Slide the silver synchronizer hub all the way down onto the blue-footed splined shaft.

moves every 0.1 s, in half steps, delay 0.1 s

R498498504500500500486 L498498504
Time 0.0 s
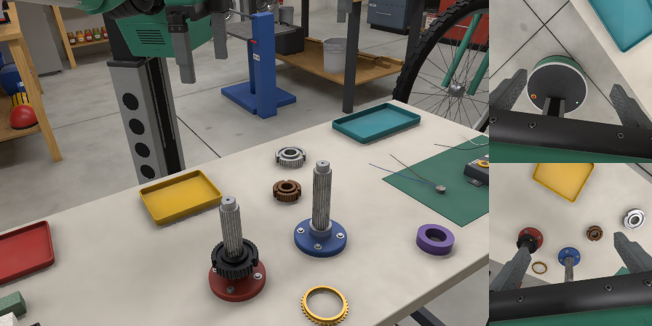C532 R475548400499600500535500593110e383502415 L555555512500600500464500407110e560520604

R499502508500494502500
R503508514500482502500
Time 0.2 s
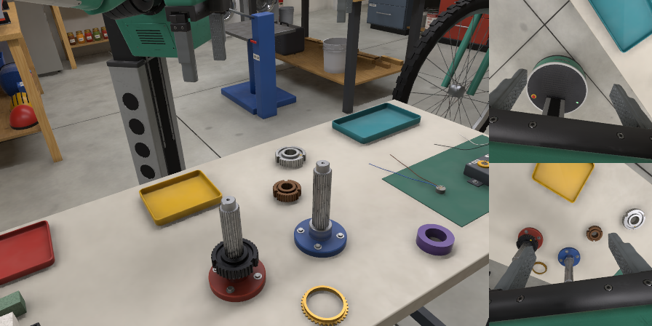C532 R475548400498600500534500594096e384501415 L555555513500600500464500407110e560520604

R508518523501468506500 L500498502
R511526531503456512500
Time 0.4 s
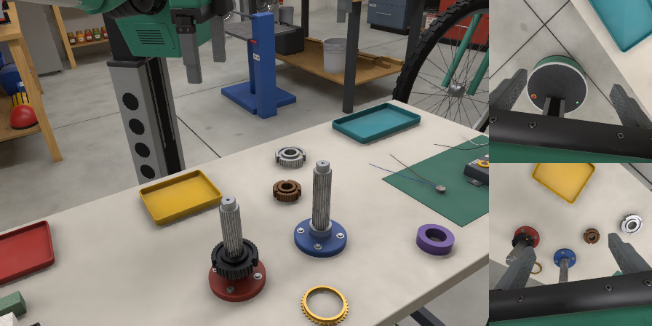C532 R476550402496600501523500597096e385501415 L555554512500600500464500407110e560520604

R515532535501450514500
R517534538499446514500
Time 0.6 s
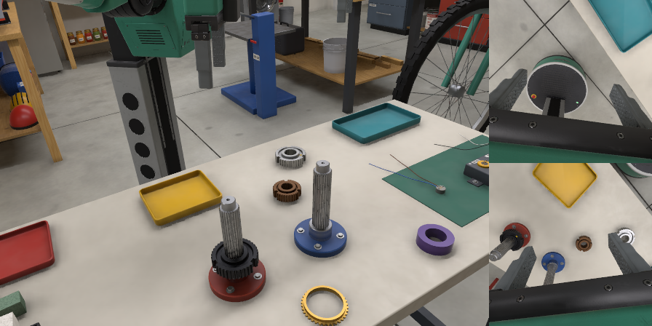C532 R478554406490600500504500600096e390497415 L555555512500600500464500407110e560520604

R515532535499444516500
R515532535497444516500
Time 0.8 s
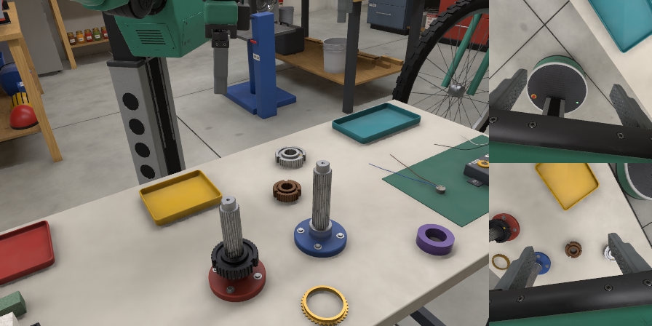C532 R480558409484599497482500598096e395493415 L555555512500600500464500407110e560520604

R517534534495446514500
R517534534493446513500
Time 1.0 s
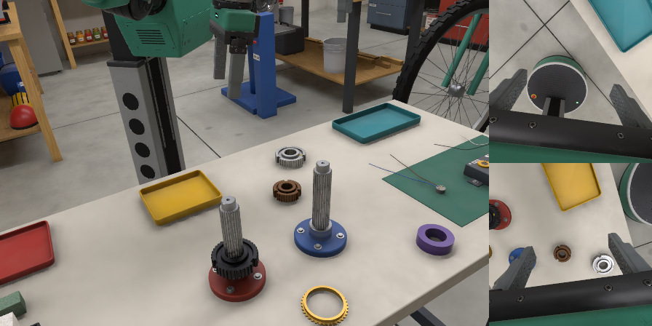C532 R482562413480598492462500593096e401489415 L555555512500600500464500407110e560520604

R517532534491444513500
R519532532491444513500
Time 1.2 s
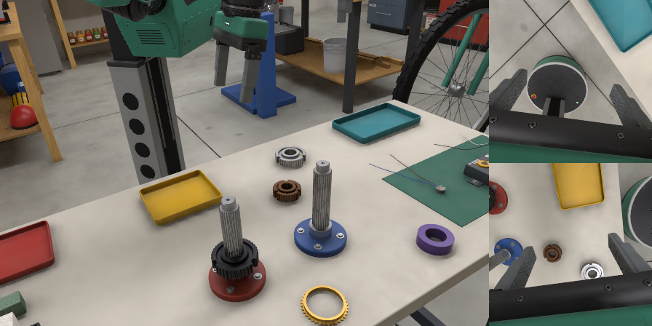C532 R484566416477596484443500583096e407486416 L555555512500600500464500407110e560520604

R519532532489446511500
R521532532487446509500
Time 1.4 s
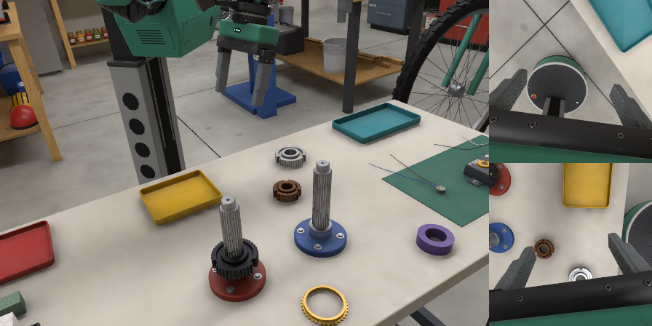C532 R486570419477594476428500569096e414483416 L555555512500600500464500407110e560520604

R522534530487444509500
R522534530485444507500
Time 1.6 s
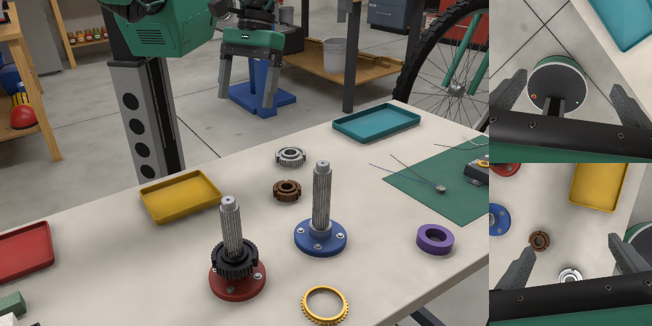C532 R489574422479592466415500552096e420481418 L555555512500600500464500407110e560520604

R522534530486444505500
R524534530486444505500
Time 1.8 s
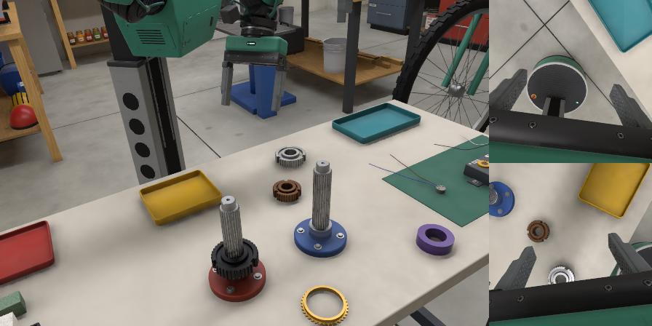C532 R492578425485589458405500533096e426479419 L555555512500600500464500407110e560520604

R526534530484446503500
R526536530484446501500
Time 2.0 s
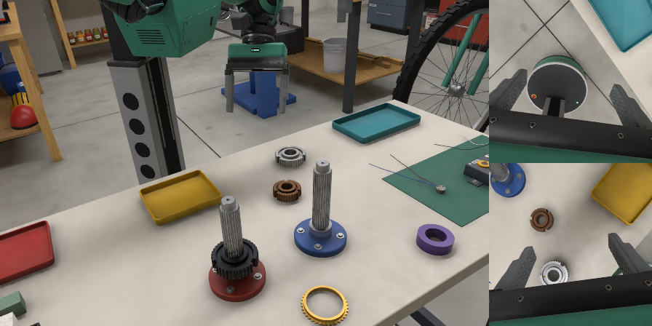C532 R495582428493586450401500512096e432478420 L555554512500600500464500407110e560520604

R526536530484444499500
R524536530484444497500
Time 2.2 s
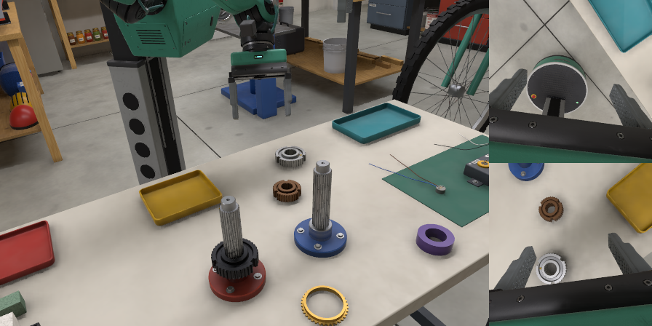C532 R498586431505583445400500491096e438478421 L555555512500600500464500407110e560520604

R524538530484444495500e542522500
R526540530484446495500e541530495
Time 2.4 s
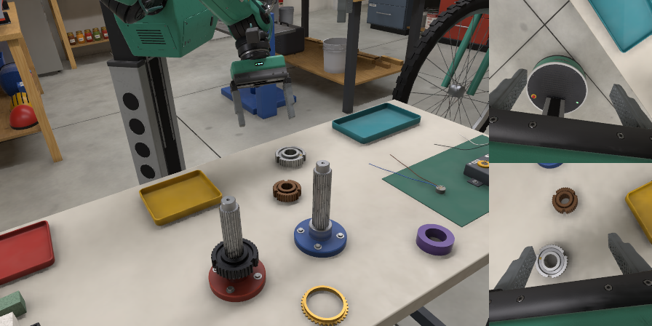C532 R501590434518580442405500470096e442480421 L555554512500600500464500407110e560520604

R526540530485446493500
R524538530487448491500
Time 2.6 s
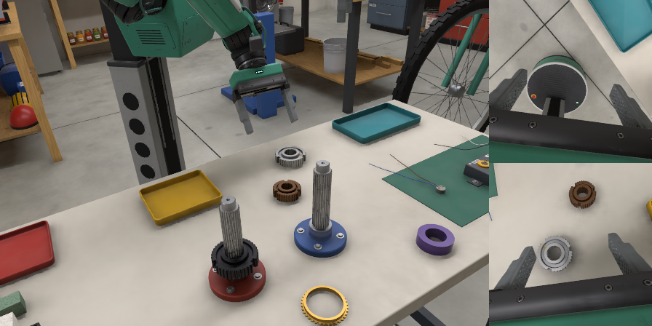C532 R504595437532576443413500451096e446484421 L555555512500600500464500407110e560520604

R518530526491456491500
R512522521493468493500
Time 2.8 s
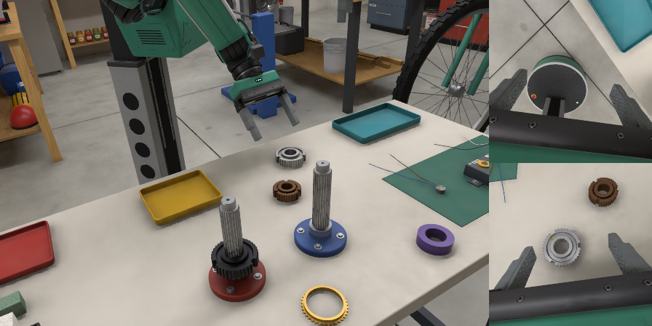C532 R506599440543573447422500437096e448488420 L555555512500600500464500407110e560520604

R507512513496480496500
hold
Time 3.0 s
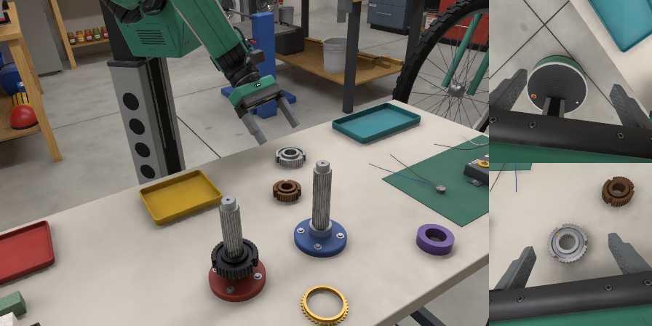C532 R507601441549571449428500431096e449489419 L555555512500600500464500407110e560520604

hold
hold
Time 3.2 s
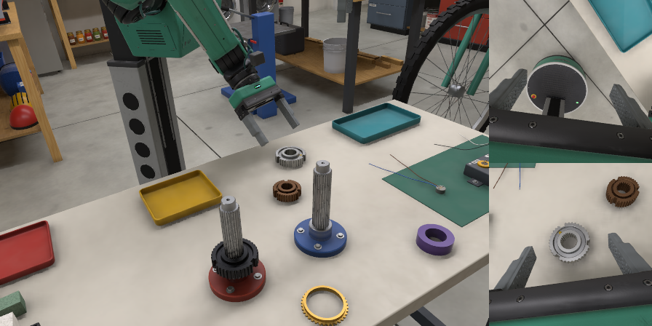C532 R507601441549571450428500430096e449490419 L555554512500600500464500407110e560520604

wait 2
R500496504498500500500
hold
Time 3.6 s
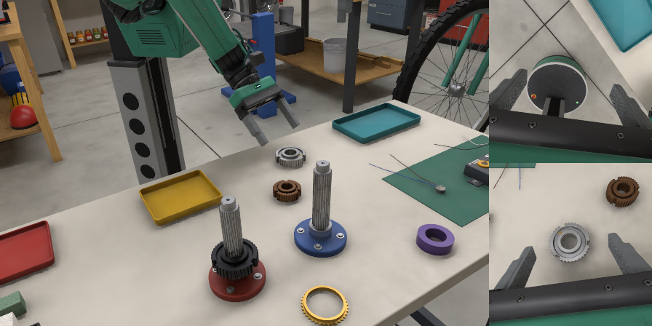C532 R507601441549571450428500430096e449489419 L555555512500600500464500407110e560520604

hold
R498500502
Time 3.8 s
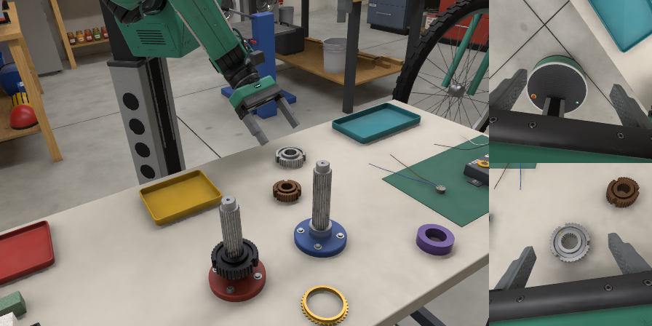C532 R507601442549571449428500430096e449489419 L555555512500600500464500407110e560520604

R502510498
R511524493
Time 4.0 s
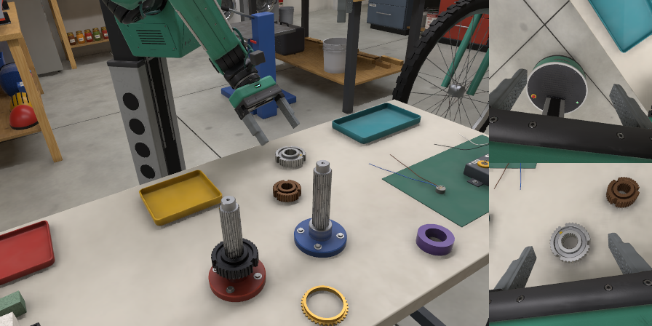C532 R507601441549571449428500430096e450490419 L555555512500600500464500407110e560520604

R519538490
R521548486
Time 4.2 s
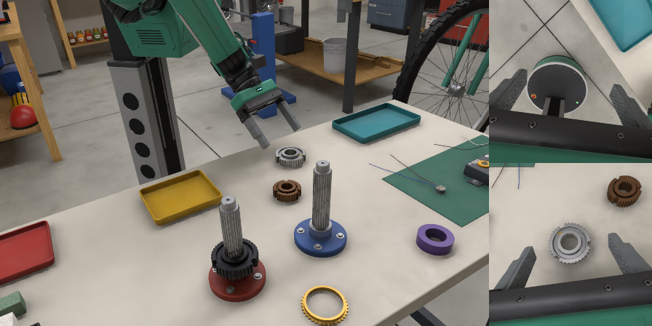C532 R509604440549571449428500430096e453493419 L555554512500600500464500407110e560520604

R517542487
R511530493
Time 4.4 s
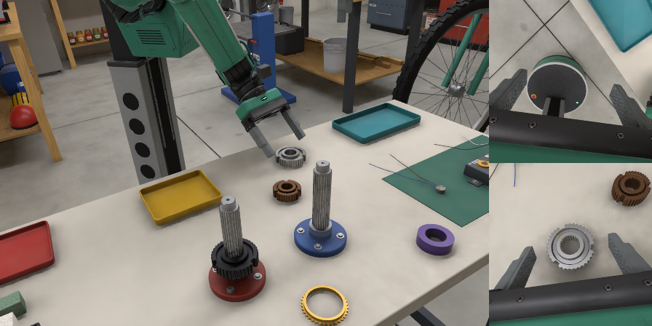C532 R511610438549571449428500430096e456497419 L555555512500600500464500407110e560520604

R506514499
hold
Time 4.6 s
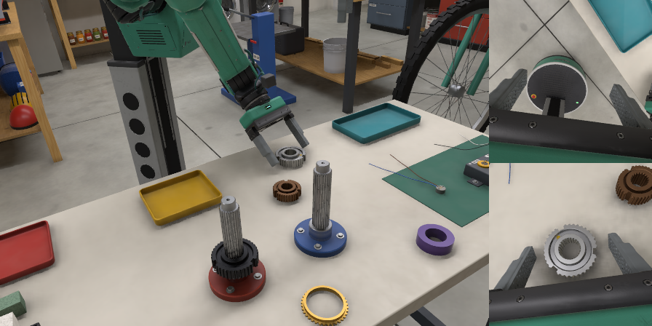C532 R512613437549571449428500430096e457499419 L555555512500600500464500407110e560520604

R498498502
hold
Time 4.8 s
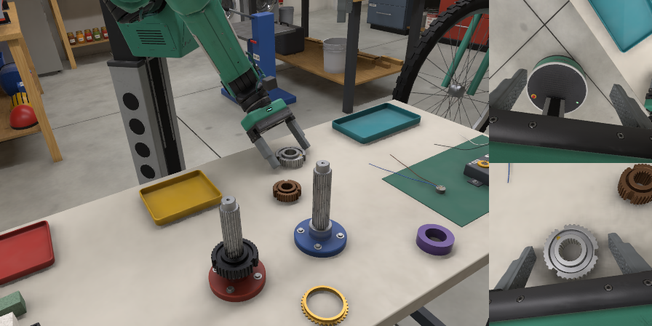C532 R513613437549571449428500430096e457499419 L555554512500600500464500407110e560520604

hold
hold
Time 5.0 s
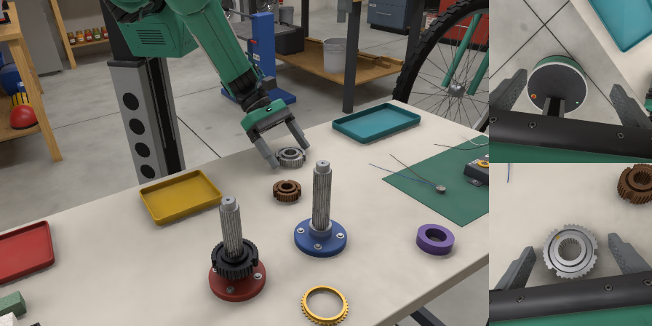C532 R513613437549571449428500430096e457499419 L555555512500600500464500407110e560520604

R500498504500500500460
R500498504500500500460
R498498502500500500460
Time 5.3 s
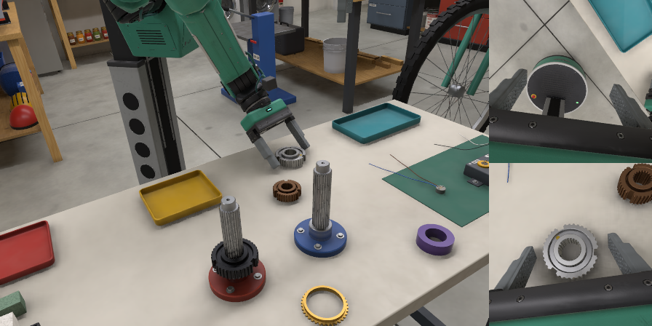C532 R513613438549571449428500430075e457499419 L555555512500600500464500407110e560520604

R498498502500500500460
R498498502500500500490
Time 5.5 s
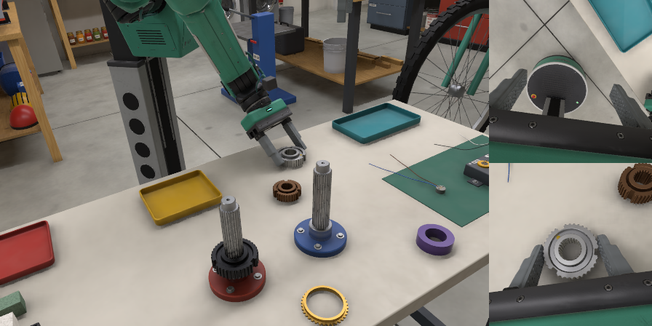C532 R513613437549571449428500430070e457499419 L555555512500600500464500407110e560520604

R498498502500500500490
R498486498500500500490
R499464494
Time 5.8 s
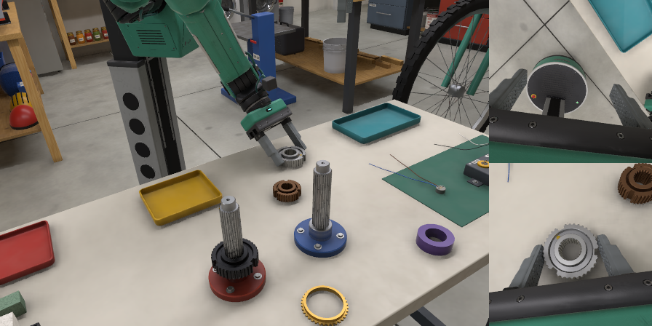C532 R512613437549571449428500430070e456498418 L555555512500600500464500407110e560520604

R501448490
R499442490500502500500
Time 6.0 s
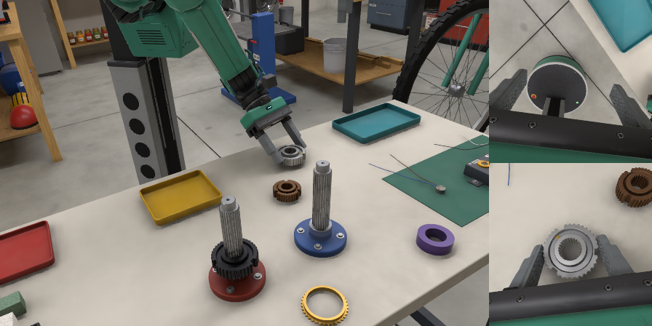C532 R513609436549571450428500430070e452494419 L555555512500600500464500407110e560520603

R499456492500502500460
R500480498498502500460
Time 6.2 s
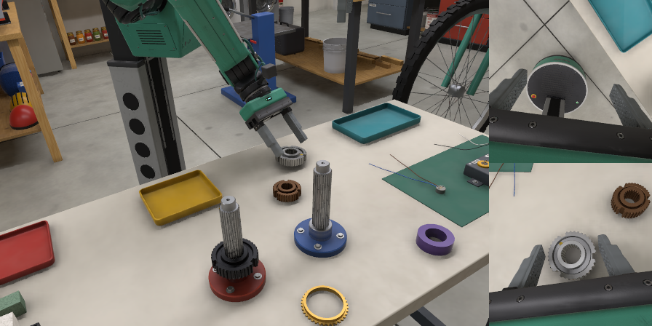C532 R513603435549571450428501431071e449489419 L555554512500600500464500407110e560520604

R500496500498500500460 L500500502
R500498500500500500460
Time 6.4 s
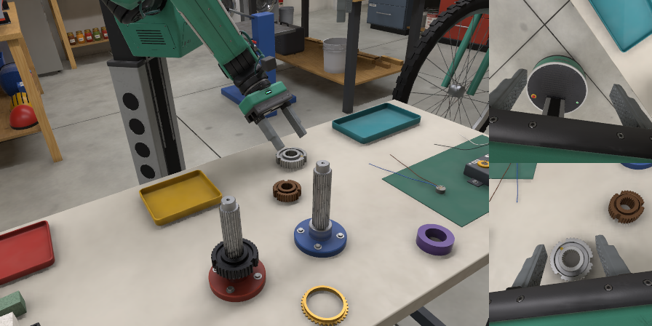C532 R513602435549571449428500431043e449489419 L555554513500600500464500407110e560520604

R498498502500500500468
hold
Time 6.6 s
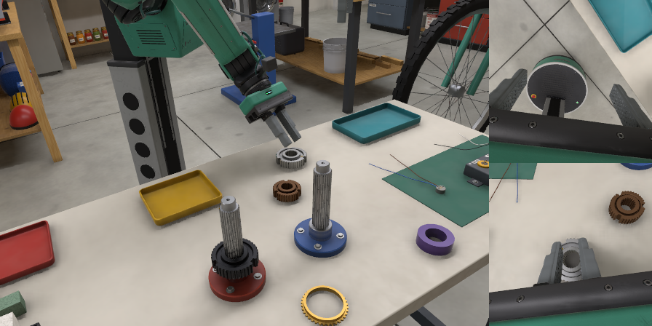C532 R513602434549571449428500431003e449489419 L555555512500600500464500407110e560520604

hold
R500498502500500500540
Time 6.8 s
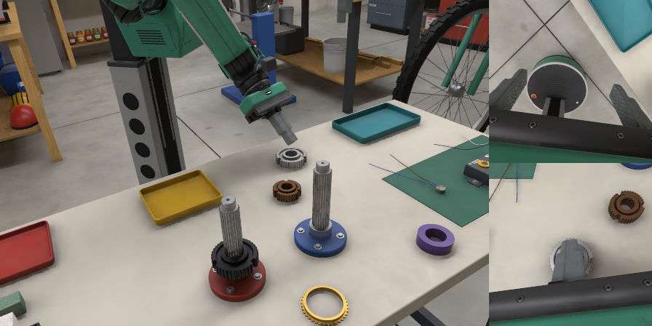C532 R513602435549571449428500431000e449489419 L555555512500600500464500407110e560520604

R500498502500500500540
R498498502500500500540
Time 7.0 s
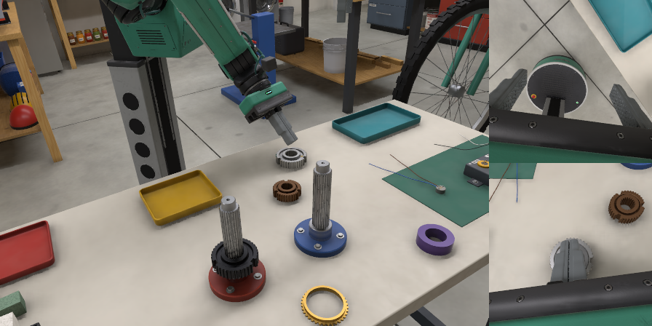C532 R513602434549571449428500431021e449489419 L555555512500600500464500407110e560520604

R498504504500496500540
R500512504500492500540
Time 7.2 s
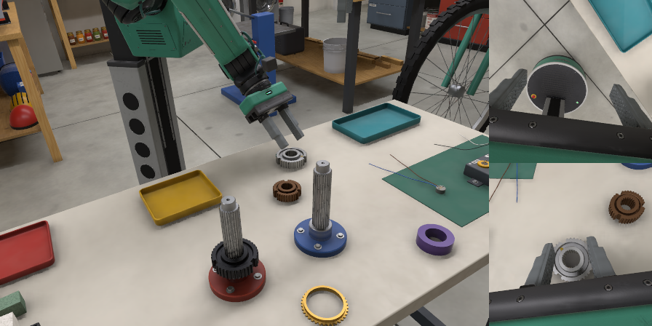C532 R513602434549571450428500430061e449489419 L555555512500600500464500407110e560520604

R501522506498486500525
R501530506498480500500
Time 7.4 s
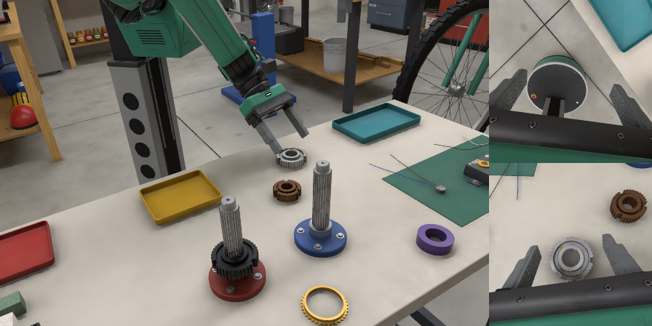C532 R513604435551571451431500428096e449491418 L555555512500600500464500407110e560520604

R499534508500478500500
R499532508500480500500
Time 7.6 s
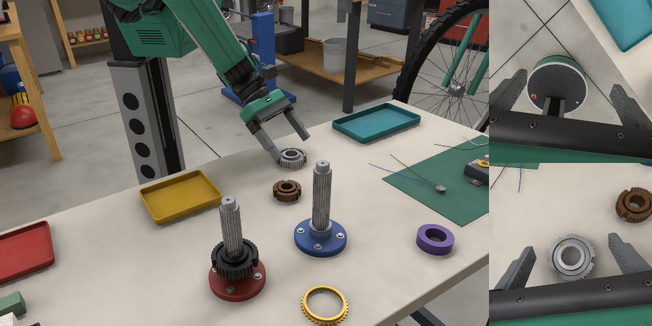C532 R513608435555571455437500422096e449494417 L555555512500600500464500407110e560520604

R499524506500484500500
R500516504500490500500
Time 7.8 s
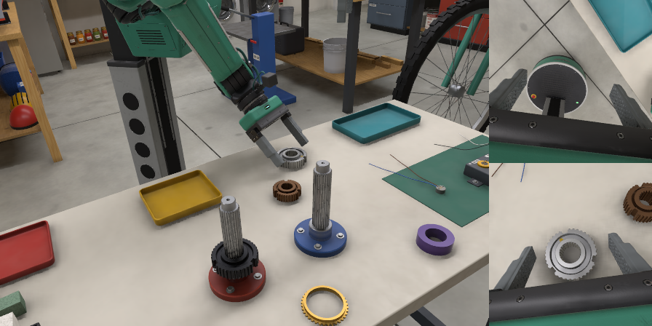C532 R513612436558571459443500418096e448497416 L555555512500600500464500407110e560520604

R500508504500494500500
hold
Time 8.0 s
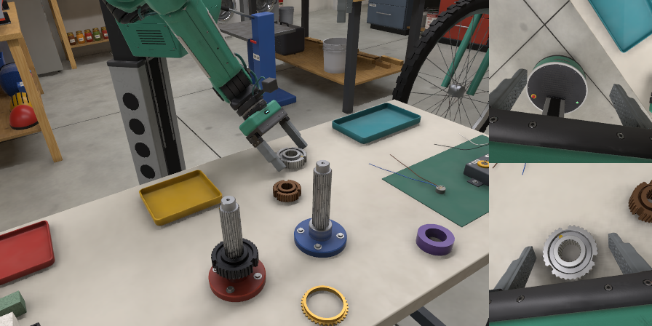C532 R513613436559571461445500416096e448498415 L555555512500600500464500407110e560520604

hold
hold
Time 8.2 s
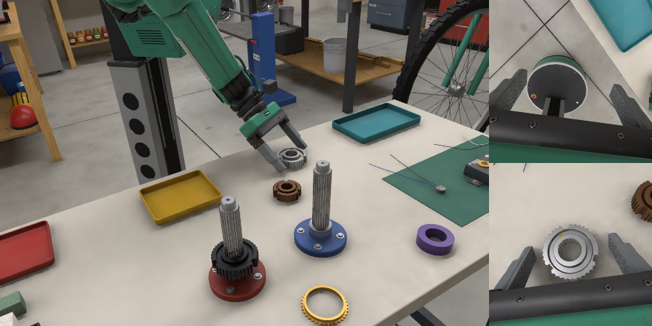C532 R513614436559571462446500416096e448498415 L555555512500600500464500407110e560520604

R500496502500500498460
R500496502500500500460
R498498504500500500460
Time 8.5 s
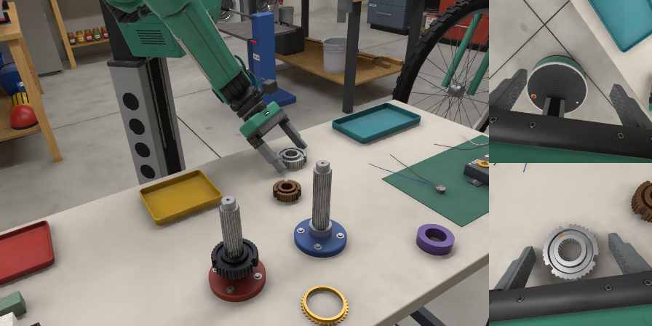C532 R514614436559571462446500416086e448498415 L555555512500600500464500407110e560520604

R498498504500500500460
R498498502500500500490
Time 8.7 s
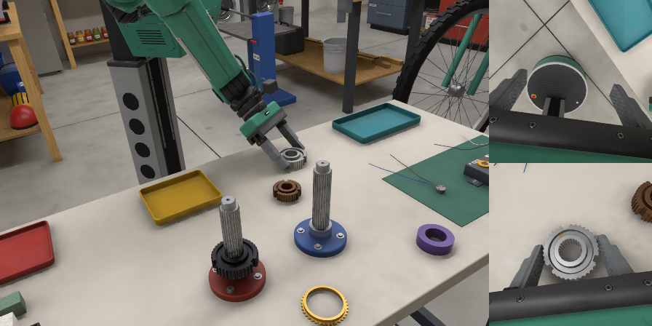C532 R513614436559571462446500416069e448498415 L555555512500600500464500407110e560520604

R500498502500500500490
R500486498500502500490
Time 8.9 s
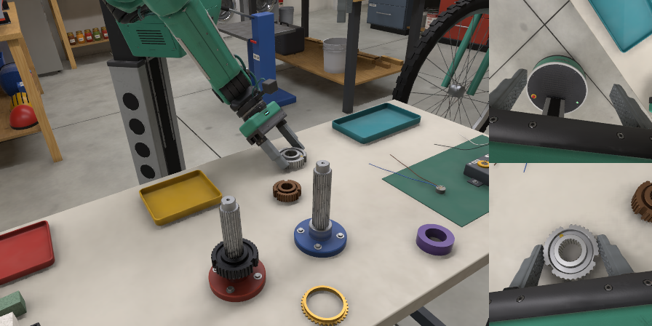C532 R513614436559571462446500416069e448498415 L555555512500600500464500407110e560520604

R501466494
R499448490
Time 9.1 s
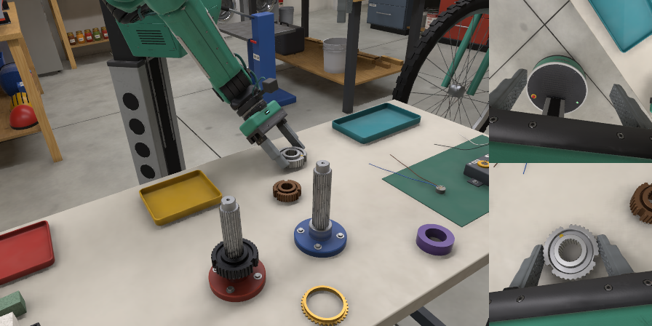C532 R514611435559571461445500416069e446495416 L555555512500600500464500407110e560520604

R497440490498502498500
R499452492
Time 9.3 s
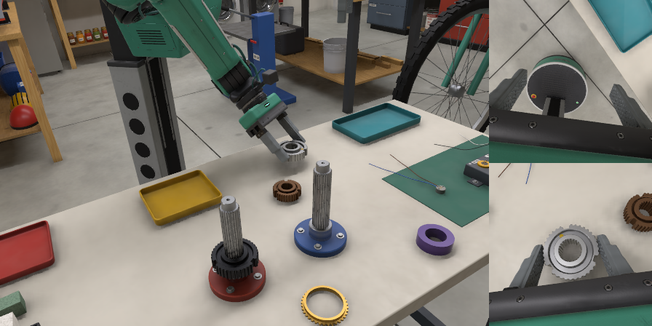C532 R513605434559571461445500417069e442490417 L555555512500600500464500407110e560520604

R500478498500502500500
hold
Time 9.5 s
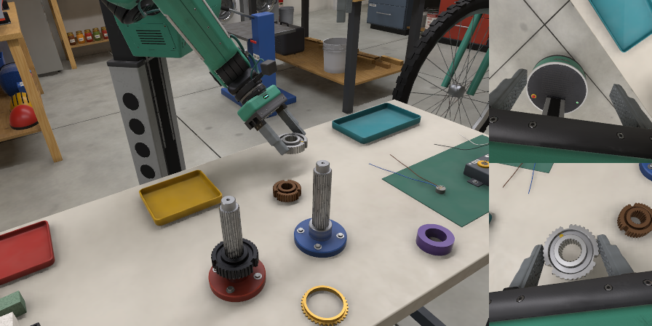C532 R513602433559571461444500417069e441488417 L555554513500600500464500407110e560520604

hold
hold
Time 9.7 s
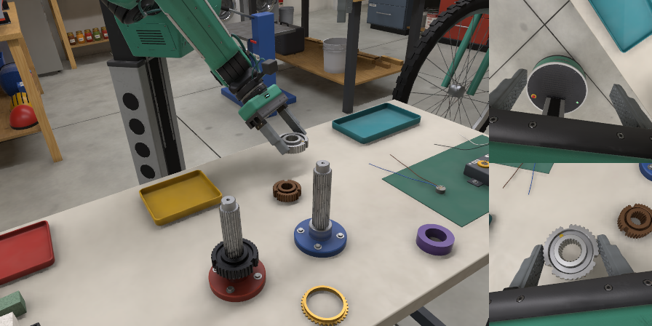C532 R514603433558571461444500417069e442488417 L556555512500600500464500407110e560520604

R497478484498502500500
R499460460498504500500
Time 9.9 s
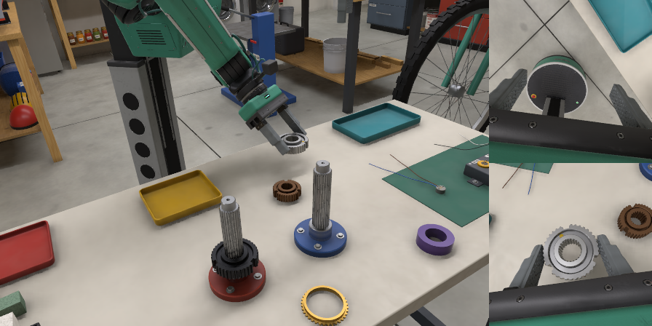C532 R514601431558571460444500417069e440486418 L555555512500600500464500407110e560520604

R501442440500506498500
R502432426500510498500
